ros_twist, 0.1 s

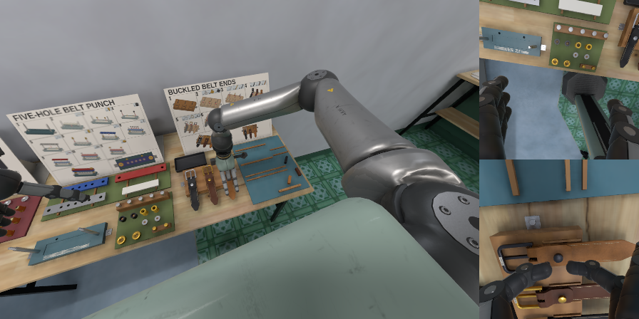R 502 -114 57, -1 0 -100, -100 8 1, 16, tips 0 -18 129, 23 99 132, 0 16 131, -23 102 129. L 400 339 347, 0 0 -100, 0 -100 0, 126, tips 0 76 145, 23 -74 147, 0 -74 147, -23 -74 147. Base. Head -22 54. Camera 123 -26 703, 54 -22 -81, -37 -93 0

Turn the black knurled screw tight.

right_twist: {linear: {x: -0.006, y: -0.006, z: 0.013}, angular: {x: 0.00, y: 0.00, z: 0.00}}
right_gripper: {position: 0.016}
right_thumb: {thumb_x: 0.000, thumb_y: 0.000, thumb_z: 0.000}
right_index: {index_x: 0.000, index_y: 0.012, index_z: -0.021}
right_middle: {middle_x: 0.000, middle_y: 0.000, middle_z: 0.000}
right_ring: {ring_x: 0.000, ring_y: 0.000, ring_z: 0.000}
left_twist: {linear: {x: 0.000, y: 0.000, z: 0.000}, angular: {x: 0.00, y: 0.00, z: 0.00}}
left_gripper: {position: 0.126}
left_thumb: {thumb_x: 0.000, thumb_y: 0.000, thumb_z: 0.000}
left_index: {index_x: 0.000, index_y: 0.000, index_z: 0.000}
left_middle: {middle_x: 0.000, middle_y: 0.000, middle_z: 0.000}
left_ring: {ring_x: 0.000, ring_y: 0.000, ring_z: 0.000}
cmd_vel: {linear: {x: 0.000, y: 0.000}, angular: {z: 0.00}}
head: {pan: 0.00, tilt: 0.00}
